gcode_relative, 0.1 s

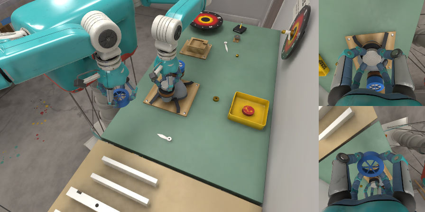R 392 -156 1088, -1 0 -100, -50 87 1, 50, tips 0 -33 123, 30 0 122, 0 30 122, -34 0 122. L 427 32 1016, 0 -1 -100, -57 -82 0, 38, tips 0 25 123, 26 0 123, 0 -26 123, -26 0 123. Base. Camera 743 -371 1528, -41 47 -78, 77 64 -3

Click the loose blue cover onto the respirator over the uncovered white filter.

T1 G91 G1 X0.0 Y0.0 Z0.0 A0.0 B0.0 C0.0 S35.5
T2 G91 G1 X0.1 Y0.3 Z2.1 A0.0 B0.0 C0.0 S41.8
T2 M100 (thumb) 0.0 1.5 0.1
T2 M100 (index) 1.5 0.0 0.2
T2 M100 (middle) 0.0 -1.5 0.2
T2 M100 (ring) -1.5 0.0 0.2
